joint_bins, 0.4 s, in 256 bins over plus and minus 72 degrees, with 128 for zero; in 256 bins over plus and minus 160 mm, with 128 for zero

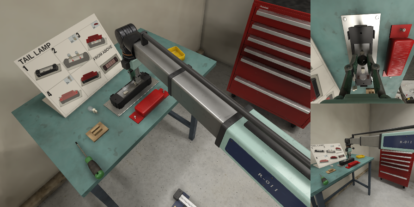R joints 12 90 184 184 0 -90 -103, 859 -177 75, 0 0 -100, -100 -1 0, 23. Torso joints 667. Base. Camera 298 238 733, 46 -43 -78, -74 -67 -7

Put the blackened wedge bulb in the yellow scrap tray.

132 131 134 134 121 125 130 37 128 128 128 128
